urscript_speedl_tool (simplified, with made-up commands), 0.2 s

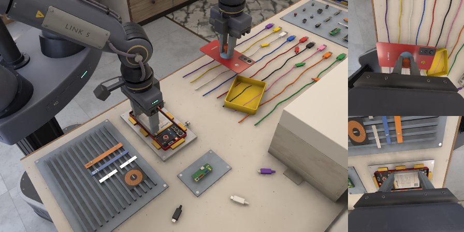R -96 533 467, 0 100 0, -64 0 77, 66. L 134 493 694, 0 100 0, 64 0 -77, 18. Camera 1372, -3 75 67, 100 5 0

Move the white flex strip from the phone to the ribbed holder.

right: speedl(in_tool([0.022, 0.004, -0.032, 0.00, 0.00, 0.25]), a=5)
right: rq_move(115)
left: speedl(in_tool([0.000, 0.000, 0.000, 0.00, 0.00, 0.00]), a=5)
left: rq_move(254)
